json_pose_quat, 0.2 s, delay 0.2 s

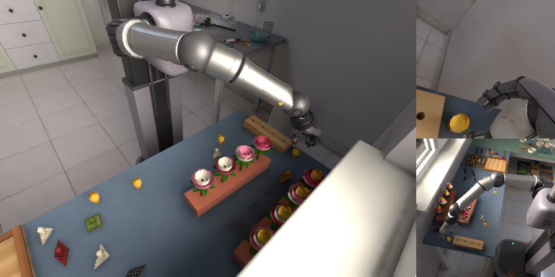R 590 162 65, 0 -1 -100, 55 83 -1, 37, tips 12 14 105, 20 63 105, 5 65 105, -8 34 55. Base. Camera 723 -423 549, -51 50 -70, 66 75 6
{"arm": {"position": [0.590, 0.162, 0.065], "rotation": [0.001, -0.289, -0.957, 0.003], "gripper": 0.037, "thumb": [0.012, 0.014, 0.105], "index": [0.020, 0.063, 0.105], "middle": [0.005, 0.065, 0.105], "ring": [-0.008, 0.034, 0.055]}, "base": [0.000, 0.000, 0.000]}

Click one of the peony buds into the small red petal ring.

{"arm": {"position": [0.590, 0.162, 0.050], "rotation": [-0.002, -0.290, -0.957, 0.002], "gripper": 0.036, "thumb": [0.012, 0.015, 0.105], "index": [0.020, 0.064, 0.105], "middle": [0.005, 0.064, 0.105], "ring": [-0.008, 0.034, 0.056]}}
